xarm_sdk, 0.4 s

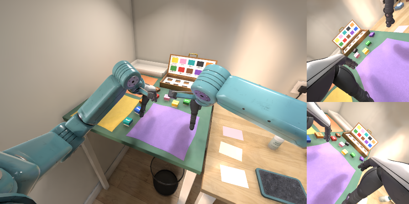R 567 114 111, 0 1 -100, 99 17 0, 96, tips 15 -12 123, 21 106 124, 4 106 125. L 556 312 78, 0 0 -100, -100 -8 0, 96, tips 15 12 123, 21 -106 124, 4 -106 125. Base. Head 32 37. Camera 163 45 465, 68 42 -61, 52 -85 0
right.set_servo_cartesian([567.3, 113.6, 110.9, 179.8, -0.5, 99.8])
right.set_gripper_position(850)
right.move_thumb(15.0, -12.0, 123.1)
right.move_index(21.2, 105.7, 124.2)
right.move_middle(4.0, 106.3, 125.3)
left.set_servo_cartesian([556.2, 311.8, 77.7, 179.9, 0.1, -85.6])
left.set_gripper_position(850)
left.move_thumb(15.1, 12.0, 123.1)
left.move_index(21.2, -105.7, 124.2)
left.move_middle(4.1, -106.2, 125.3)
base.move(0.0, 0.0, 0.0)
head.move(31.6, 37.3)

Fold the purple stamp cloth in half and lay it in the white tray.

right.set_servo_cartesian([570.6, 122.1, 78.1, 179.9, 0.0, 100.7])
right.move_index(21.2, 105.6, 124.3)
left.set_servo_cartesian([556.1, 311.8, 77.8, 179.9, 0.0, -85.6])
